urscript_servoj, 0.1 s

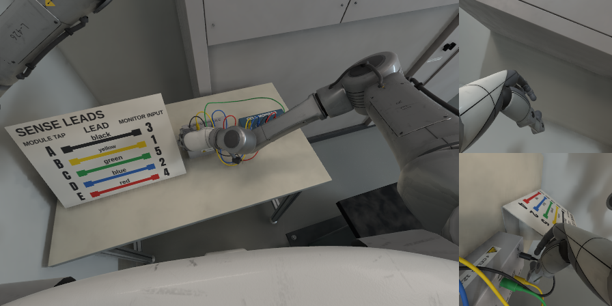R joints 69 34 -111 98 -44 -31 57, 580 78 109, 82 23 -52, -27 96 1, 7, tips 17 34 122, 18 67 123, 7 47 80, -11 43 71. L joints 65 47 -38 119 11 -103 33, 704 250 549, 51 50 -70, -85 18 -49, 13, tips 16 -30 122, 18 -71 124, 6 -47 80, -11 -44 71. Torso joints 861. Base. Head -7 58. Camera 125 -7 695, 52 -6 -85, -12 -99 0
servoj([1.2096, 0.6000, -1.9327, 1.7170, -0.7666, -0.5483, 0.9881]) # right
rq_move(239) # right
set_thumb([0.017, 0.034, 0.122]) # right
set_index([0.018, 0.067, 0.123]) # right
set_middle([0.007, 0.047, 0.080]) # right
set_ring([-0.011, 0.043, 0.071]) # right
servoj([1.1301, 0.8148, -0.6688, 2.0763, 0.1880, -1.7990, 0.5818]) # left
rq_move(222) # left
set_thumb([0.016, -0.030, 0.122]) # left
set_index([0.018, -0.071, 0.124]) # left
set_middle([0.006, -0.047, 0.080]) # left
set_ring([-0.011, -0.044, 0.071]) # left
set_torso([0.861])
set_base([0.000, 0.000, 0.0000])
set_head([-0.1174, 1.0123])

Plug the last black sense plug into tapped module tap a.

servoj([1.2171, 0.5975, -1.9380, 1.7184, -0.7548, -0.5514, 0.9836]) # right
rq_move(240) # right
set_thumb([0.017, 0.035, 0.122]) # right
set_ring([-0.011, 0.044, 0.071]) # right
set_thumb([0.016, -0.029, 0.122]) # left
set_middle([0.007, -0.047, 0.080]) # left
set_base([0.000, 0.000, 0.0001])
set_head([-0.1158, 1.0120])
